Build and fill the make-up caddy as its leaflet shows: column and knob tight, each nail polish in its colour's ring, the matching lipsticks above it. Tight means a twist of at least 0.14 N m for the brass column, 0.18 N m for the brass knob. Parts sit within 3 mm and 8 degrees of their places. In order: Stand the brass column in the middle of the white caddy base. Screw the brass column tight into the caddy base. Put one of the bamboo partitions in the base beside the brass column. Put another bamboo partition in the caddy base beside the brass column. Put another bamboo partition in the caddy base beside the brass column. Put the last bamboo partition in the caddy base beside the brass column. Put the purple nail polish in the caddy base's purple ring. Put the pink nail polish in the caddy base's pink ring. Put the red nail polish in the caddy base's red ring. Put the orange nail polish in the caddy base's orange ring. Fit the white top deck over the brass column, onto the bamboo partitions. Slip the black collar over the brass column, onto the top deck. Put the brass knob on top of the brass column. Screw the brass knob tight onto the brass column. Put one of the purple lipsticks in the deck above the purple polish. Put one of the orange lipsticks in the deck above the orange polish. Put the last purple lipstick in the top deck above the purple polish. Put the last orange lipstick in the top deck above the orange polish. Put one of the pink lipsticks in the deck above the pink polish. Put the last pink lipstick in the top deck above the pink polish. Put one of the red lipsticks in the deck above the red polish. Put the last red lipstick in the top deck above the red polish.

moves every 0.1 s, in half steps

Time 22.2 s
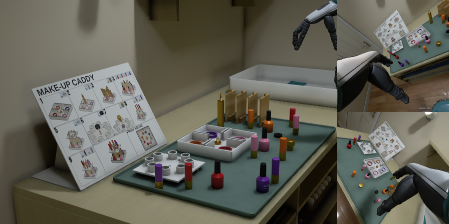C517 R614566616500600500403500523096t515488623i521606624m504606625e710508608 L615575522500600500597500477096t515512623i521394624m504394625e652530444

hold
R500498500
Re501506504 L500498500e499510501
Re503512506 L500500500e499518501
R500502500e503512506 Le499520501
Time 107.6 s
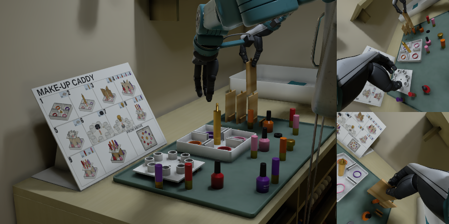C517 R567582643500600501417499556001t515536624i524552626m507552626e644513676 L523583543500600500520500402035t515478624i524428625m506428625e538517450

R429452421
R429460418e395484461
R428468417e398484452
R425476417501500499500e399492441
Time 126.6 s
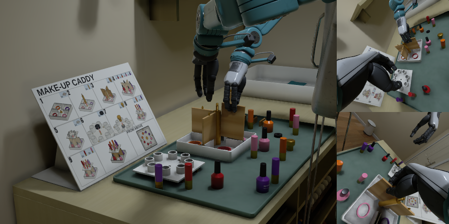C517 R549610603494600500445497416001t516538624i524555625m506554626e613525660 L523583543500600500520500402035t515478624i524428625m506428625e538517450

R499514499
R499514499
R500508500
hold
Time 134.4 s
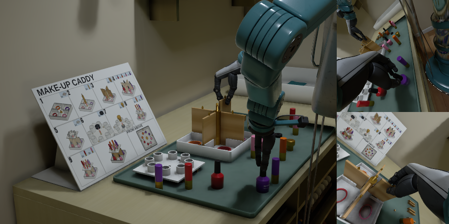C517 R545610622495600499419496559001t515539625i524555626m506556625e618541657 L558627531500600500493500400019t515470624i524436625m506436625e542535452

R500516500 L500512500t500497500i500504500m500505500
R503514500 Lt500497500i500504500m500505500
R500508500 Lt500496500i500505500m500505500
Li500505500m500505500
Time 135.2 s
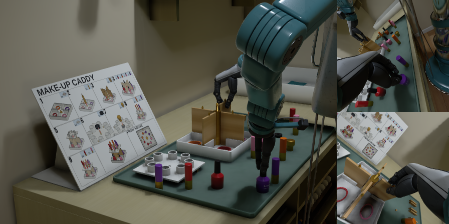C517 R545612622495600499419496559001t515539625i524555626m507555625e618543657 L558628531500600500493500400009t515466624i524442625m506443626e542536452

Lt501492498i499504499m500504498
Lt500493498
R500502500t501511497i498494498m499495498
R500512500503500497500t500504499i499498499m500498499
R499520499507500496500t500499500i500501500m500501500
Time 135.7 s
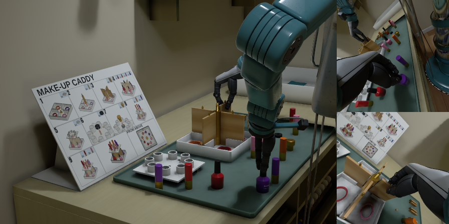C517 R545614622496600500419496559002t515538625i524555626m507556625e618543656 L558628531500600500493500400008t515466624i524442626m506443625e542536452

R499520499t500499500i500501500m500501500
R500516497501500499500t500498500i500502500m500502500 L500498500
R501510499t500498500i500502500m500502500 L500484500
Rt500494500i500506500m500506500 L498466507
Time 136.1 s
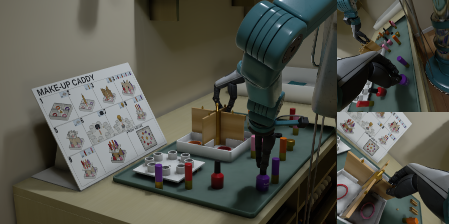C517 R545617621497600502419496559006t515536625i524557626m507558625e617545654 L558627531500600500493500400008t515466624i524442626m506443625e542535451

Rt500490500i500510500m500511500 L492440532
R500498500t500490499i500511499m500510500 L485418563
R499488501m500506500 L481414586
R499472501i500503500e495480510 L479422598
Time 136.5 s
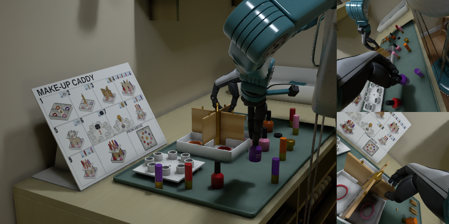C517 R545615621497600502419496559028t515526624i524569625m507569625e617545654 L554609546500600500493500400008t515466624i524442626m506443625e537532455

R504444499500498500500e497466517 L476426604e449508577
R512428492500494500500e503462524 L476428604
R542456472500476497500e520476528 L476432607
R576498449499458496500e536494527 L476438609
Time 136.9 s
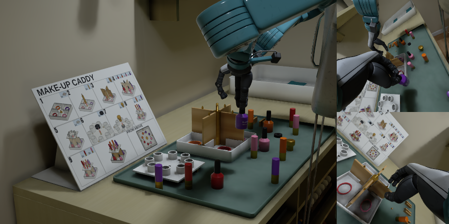C517 R551604617497600502412497548028t515525624i524569626m507569625e618538659 L549595568500600500493500400008t515466624i524442626m506443625e526533473

R589534440499450496500e542510521 L474446614
R587556441499450496500e539520513 L473456618
R577564448499454496500e535526506 L471468622
R564562454497462497500e528526501 L471480625
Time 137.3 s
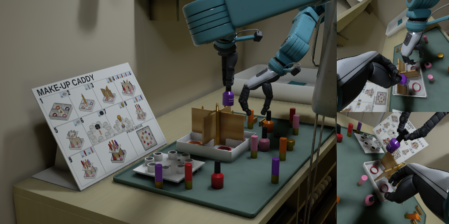C517 R567614607499600501402499518028t515525624i524569626m507569625e627542662 L543587591500600499493499400008t515466624i524442626m506443625e520532498

R544548471499476499500 L471490625
R522530485499488499500 L471500622
R506514495 L473520615
L475540605
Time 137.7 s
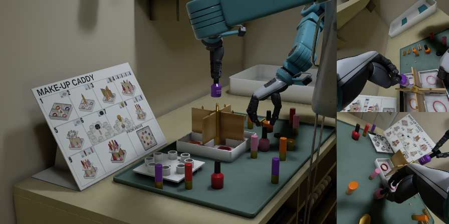C517 R573621602500600500400500506028t515525624i524569626m507569625e629545662 L537587617501600499493499400008t515466624i524442626m506443625e523533522

L482566574
L488582543
R500500500 L492588518
L496586504
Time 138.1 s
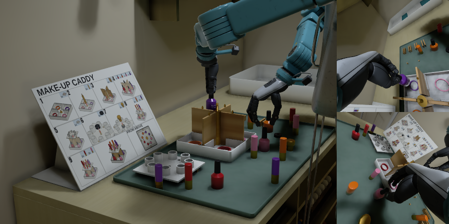C517 R574622602500600500400500506028t515525624i524569626m507569625e629546662 L534604629501600500493500400008t515466624i524442626m506443625e531540535

L497584497
L499576496
L499558499e518520511
L499538499
